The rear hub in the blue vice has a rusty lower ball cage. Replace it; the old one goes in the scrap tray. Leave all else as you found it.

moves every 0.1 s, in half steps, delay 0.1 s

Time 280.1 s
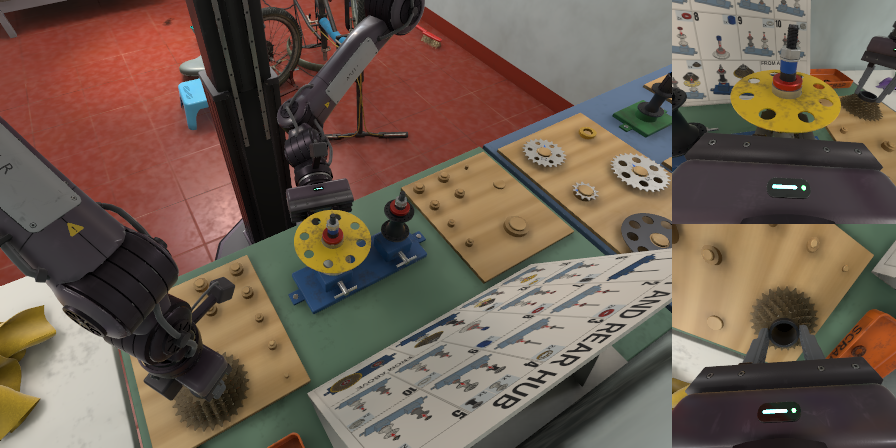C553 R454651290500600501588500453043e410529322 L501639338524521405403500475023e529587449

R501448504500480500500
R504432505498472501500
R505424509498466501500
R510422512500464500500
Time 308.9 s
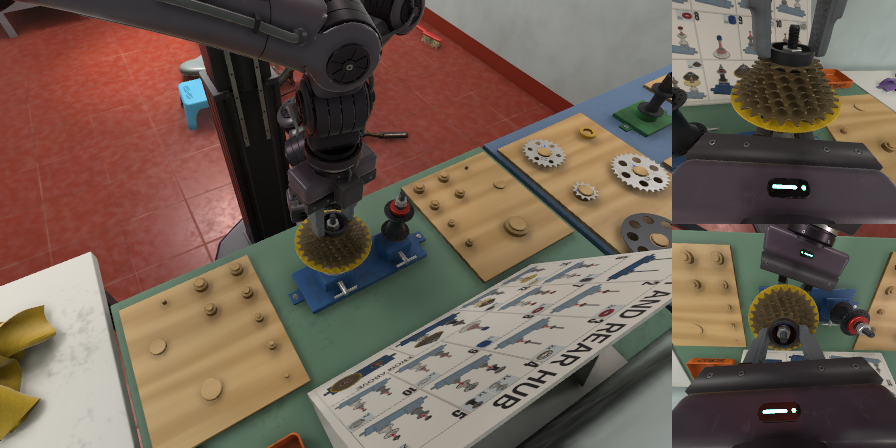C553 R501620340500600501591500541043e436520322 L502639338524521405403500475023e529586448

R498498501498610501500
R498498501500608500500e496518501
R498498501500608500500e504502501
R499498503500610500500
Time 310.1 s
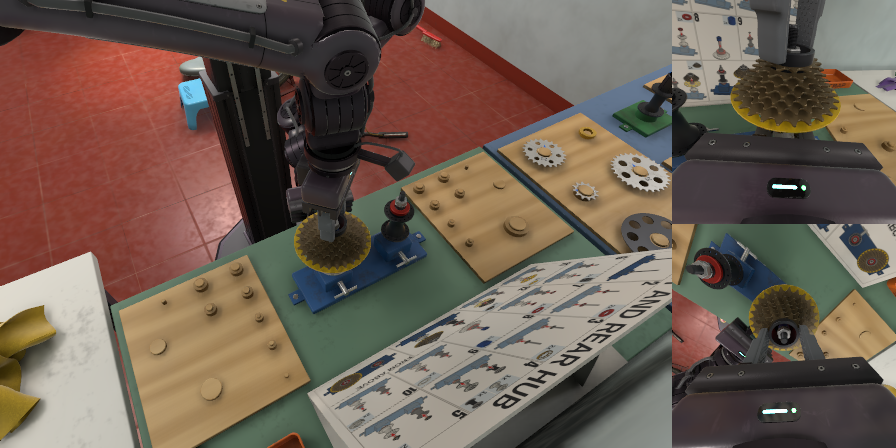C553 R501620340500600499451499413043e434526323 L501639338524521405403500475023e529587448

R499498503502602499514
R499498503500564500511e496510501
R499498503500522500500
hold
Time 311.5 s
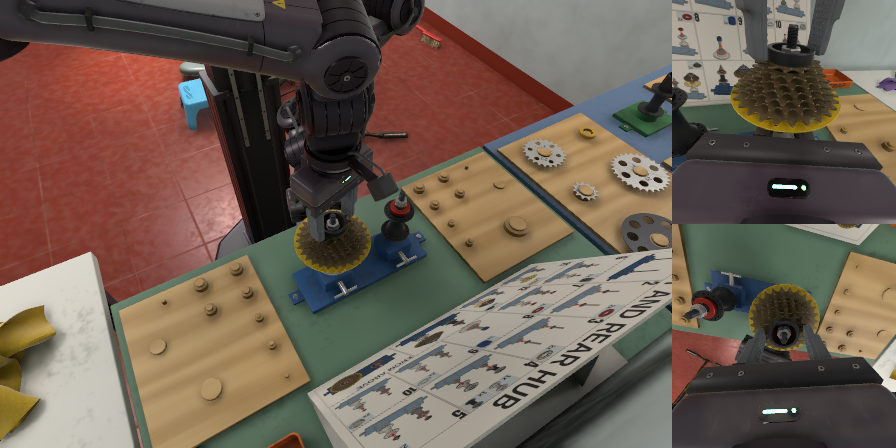C553 R501620340500600500447500415054e436522322 L501639338525521405403500475023e529587448

R499498503500390500500e513468500
R499498503500390500500
R499498503500390500500e509484501
R499498503500390500500
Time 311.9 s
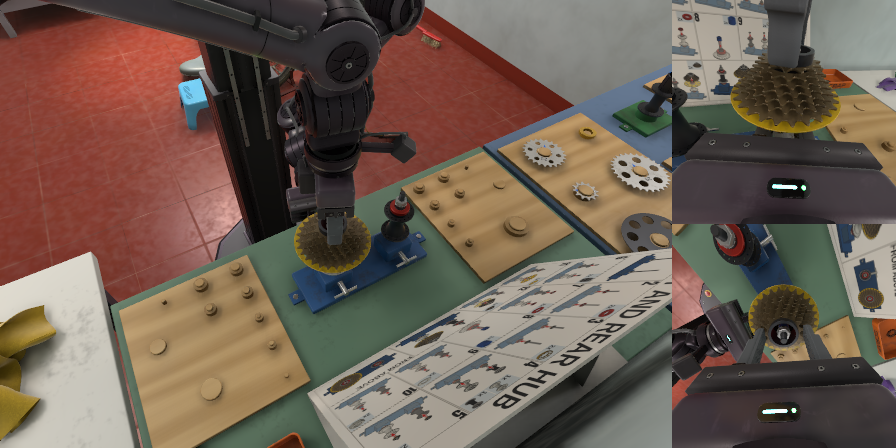C553 R501620340500600500528500404054e438517323 L501639338524521405403500475023e529587448

R499500503500390500500
R501498502499392498500e516466505
R499498503500392500500
R498498501500390500500
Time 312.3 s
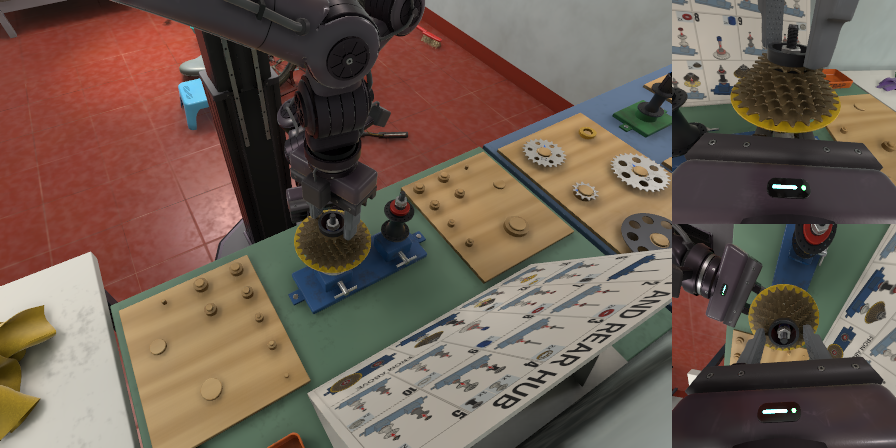C553 R501620340500600500590500456054e441510323 L501639338524521405403500475023e529587448

R501500502500390500500
R501498502500390500500e520466510
R499498503500390500500
R499498503500390500500
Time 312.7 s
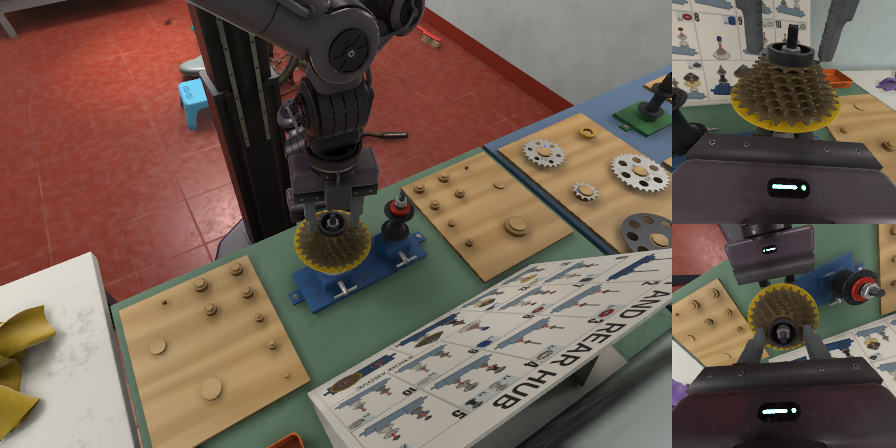C553 R501620340500600500593500538054e445504326 L501639338524521405403500475023e529587448

R499498503499392498500e508490504
R501498502499392498500e503496501
R498500501500390500500e503500501
R499498503500390500500e500504500
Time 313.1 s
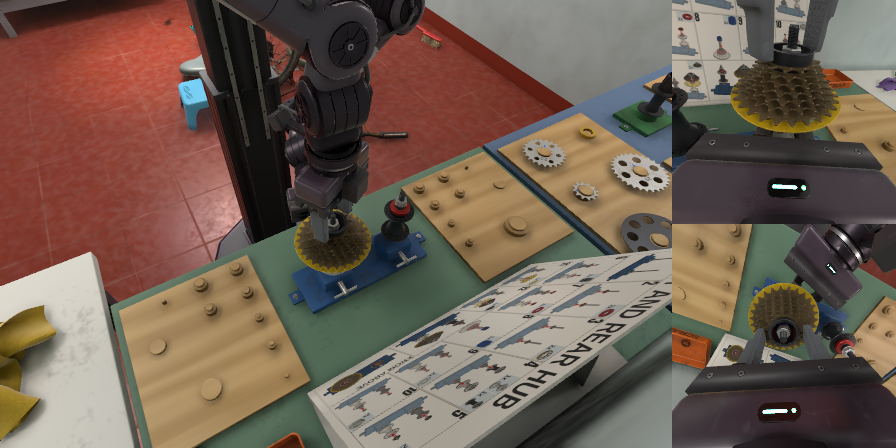C553 R501620340500600500535500594054e446502327 L502639338525521405403500475023e529587448

R501498502500392500500e503498501
R499500503500390500500e502504499
R499498503500390500500e497508497
R498498501500390500500e503500501
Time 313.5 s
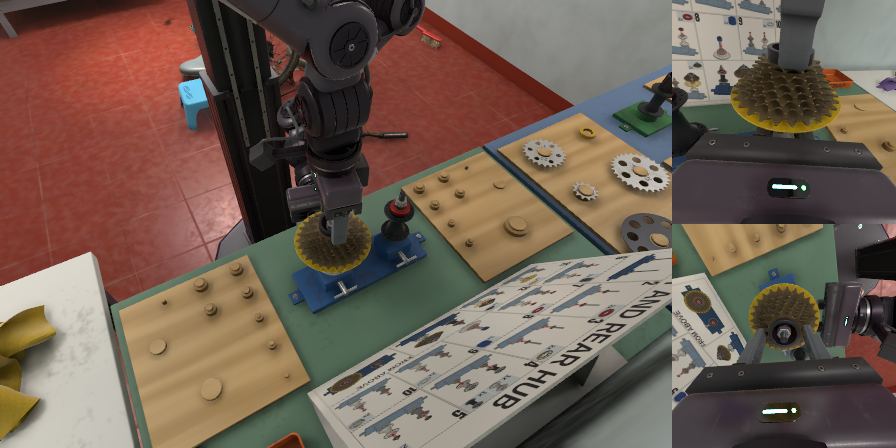C553 R501620340500600500453500589054e446502326 L502639338524521405403500475023e529587448

R498500501500390500500e503498501
R501498502500398500500
R499498503500438500500
R499498503500478500500
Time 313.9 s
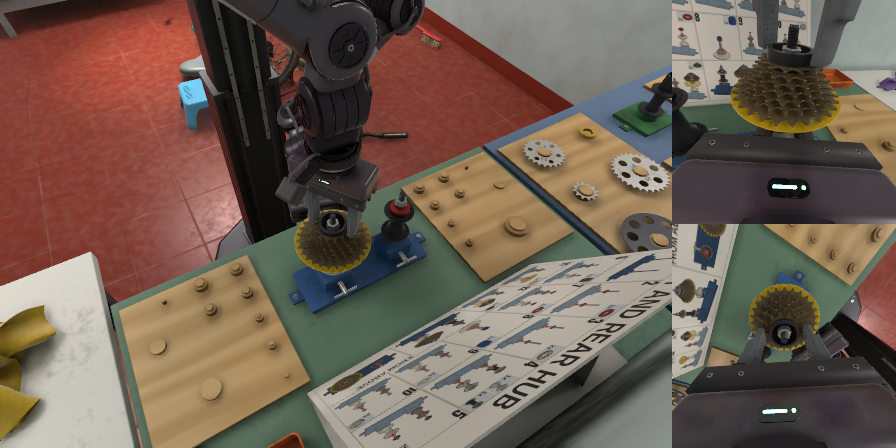C553 R501620340500600500405500532054e447500327 L502639338525521405403500475023e529587448

hold
R499498503500500500460
R499498503500502500460
R499498503500502500460
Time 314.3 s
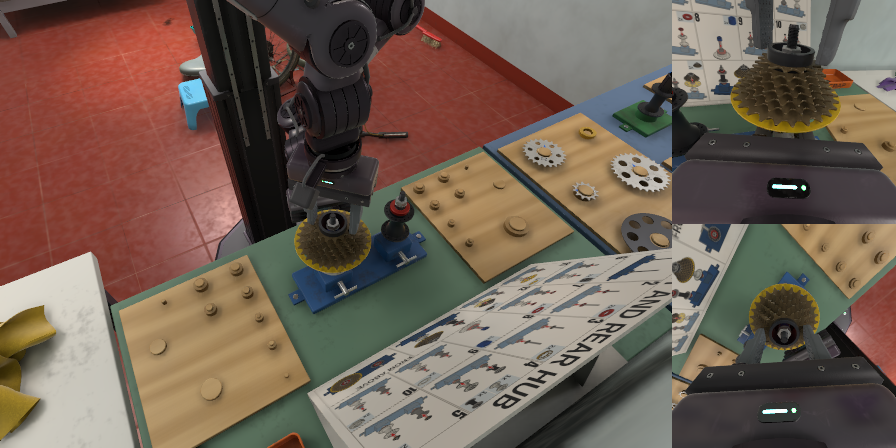C553 R501620340500600500404500528054e447500327 L502639338525521405403500475023e529587448

R498500501500500500500
R498500501500500500460
R498500501500500500490
R499500503500500500490
R499500503500500500490
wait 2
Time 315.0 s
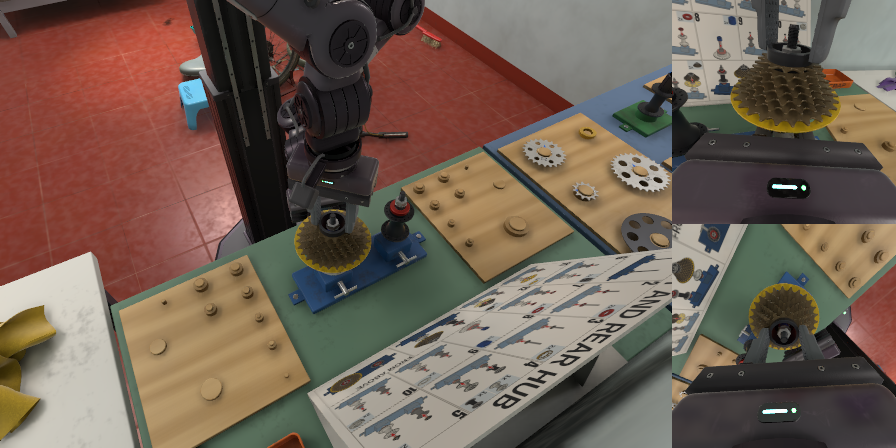C553 R501620340500600500404500528042e447500327 L502639338525521405403500475023e529587448

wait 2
R501500502500546500500
R501500502500592500500
R498500501500608500500
R498500501499610498500
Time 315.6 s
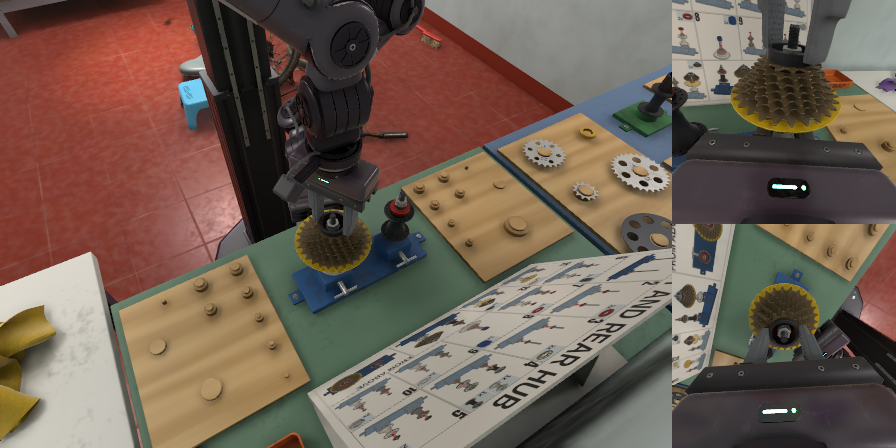C553 R501620340499600500425499566042e444505325 L502639338524521405403500475023e529587448

R498500501500610500500
R501500502500610500500
R501500502500610500500
R501500502500610500500
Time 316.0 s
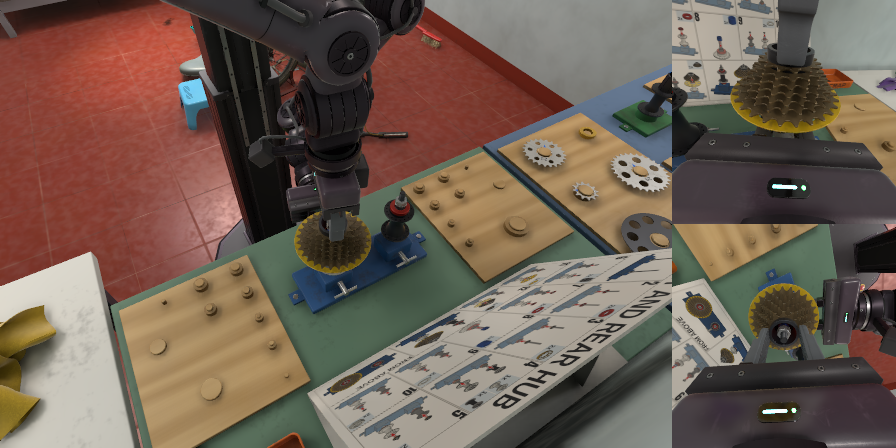C553 R501620340500600500500500600042e440513323 L502639338525521405403500475023e529587448

R500500500500608500500
R500500500500608500500
R499500503498610501500e494526500
R499500503498610501500
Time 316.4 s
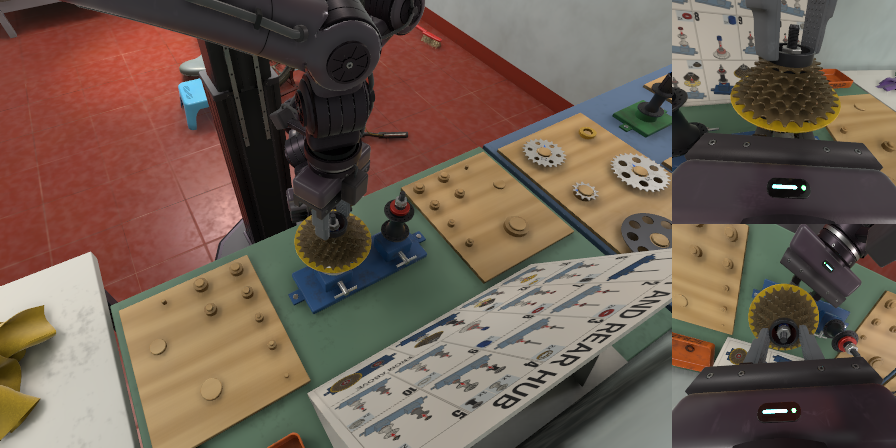C553 R501620340500600501574500567042e437519323 L502639338525521405403500475023e529587448

R498500501500608500500
R500500500500608500500
R500500500500610500500e496518501
R498500501500610500500e500502500
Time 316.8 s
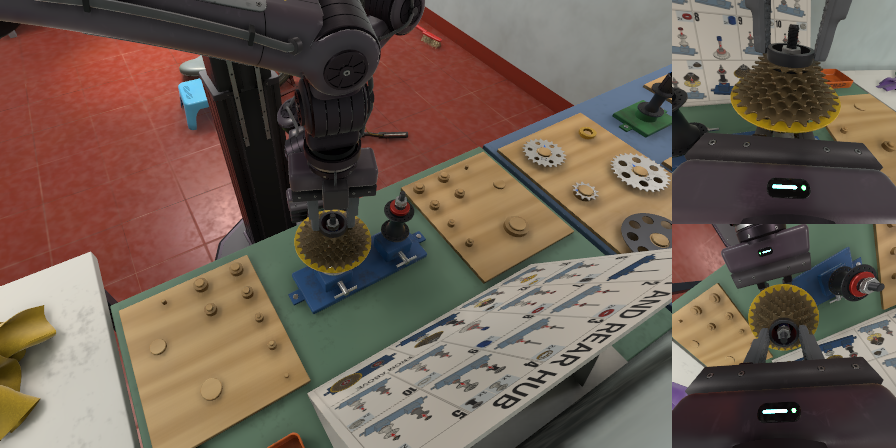C553 R501620340500600501600500490042e434525323 L501639338525521405403500475023e529587448

R499500503500610500500e504498501
R499500503498608501500e504498501
R501500502501608502500
R500500500500610500500e503504501
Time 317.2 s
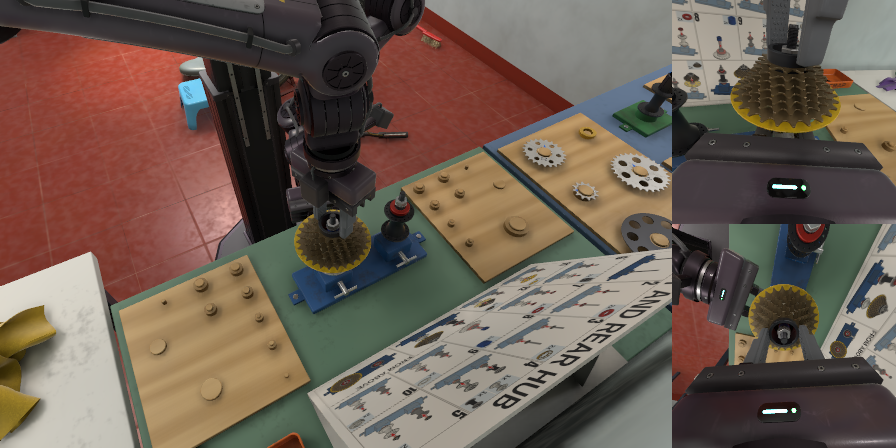C553 R501620340500600500560500420042e434526323 L501639338525521405403500475023e529587448

R498500501500610500500e504496501
R499500503500608500500e504496501
R499500503500608500500e503504501
R499500503500610500500e503504501
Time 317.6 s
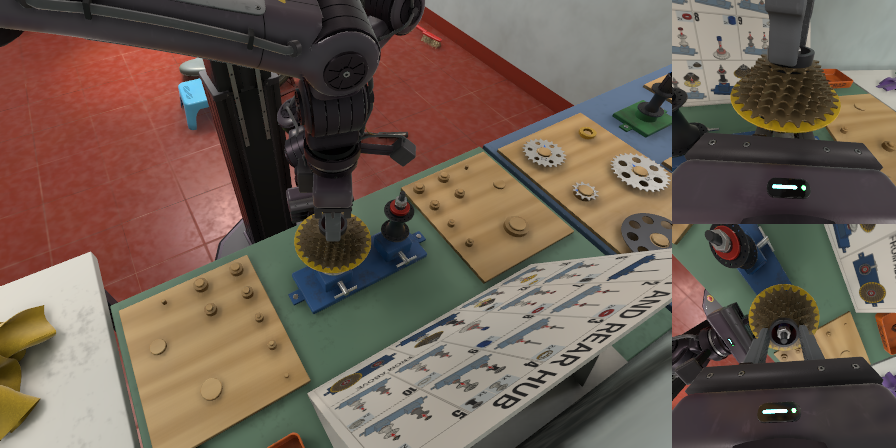C553 R501620340500600500481500402042e434525323 L501639338524521405403500475023e529587448

R498500501500612500500e503504501
R501500502500604500500
R501500502500568500500
hold
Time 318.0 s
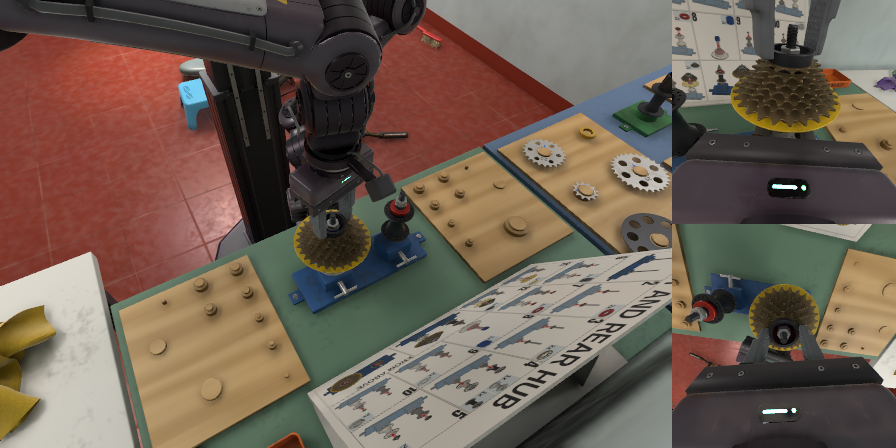C553 R501620340499600500418499442042e434527323 L501639338524521405403500476025e530587448

hold
hold
R499500503499502498518 L501500502500498500525
hold
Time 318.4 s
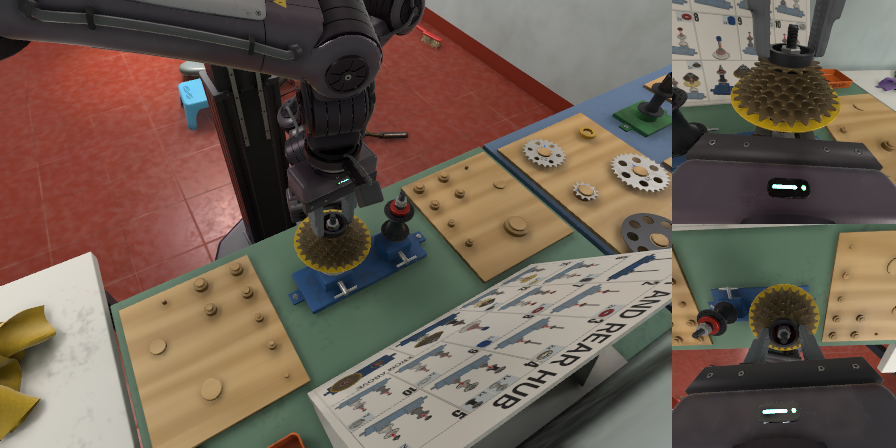C553 R501620340500600500416500446042e434527323 L501639338524521405403500475025e529587448

R499500503500500500500
hold
hold
R501498502
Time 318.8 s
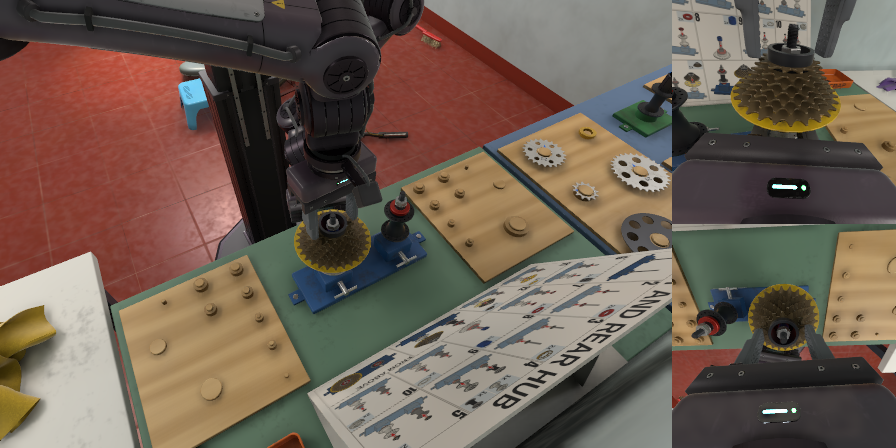C553 R501620340500600500416500446060e434527323 L502639338525521405403500475045e529587448

L498498501
hold
hold
hold
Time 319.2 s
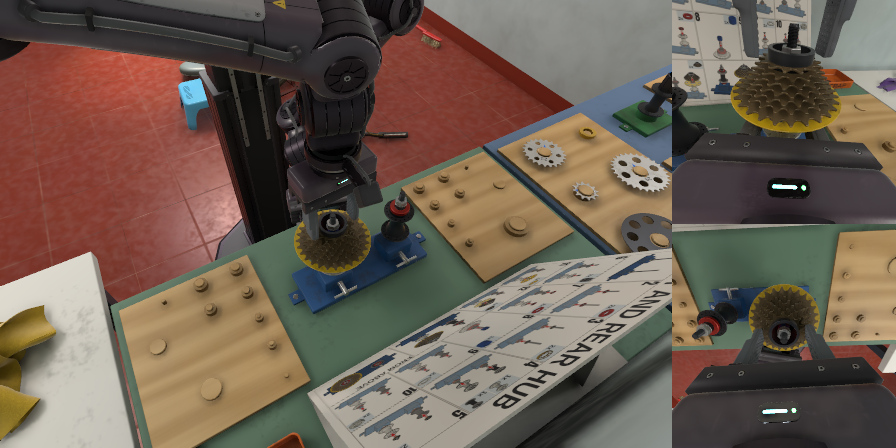C553 R501620340500600500416500446060e434527323 L501639338525521405403500475050e529587448

R499476503e501484497 L495494518
R499452503e505458494 L489490539
R501432502e506434494 L484488557
R499424504e505424494 L486484567
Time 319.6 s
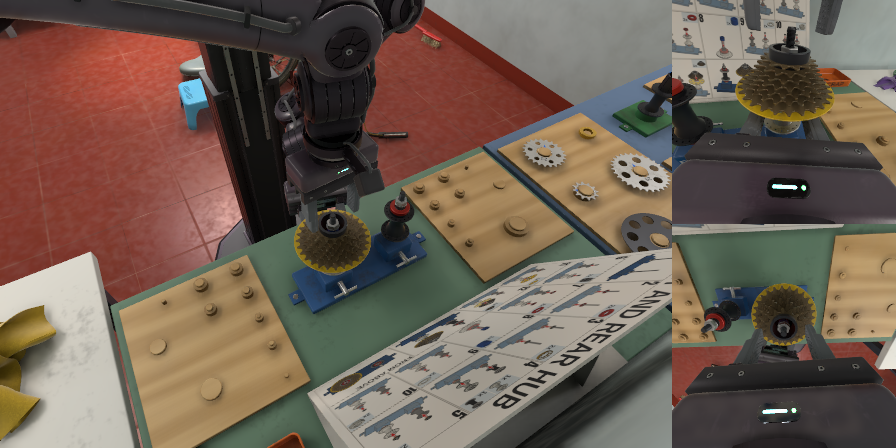C553 R501611340500600500416500446060e434519322 L500638345525521405403500475050e530586453

R499432503e502428499 L480484571
R499450503e501444502 L482484569
R500472500e503468503 L486486555
Re503492501 L491490538
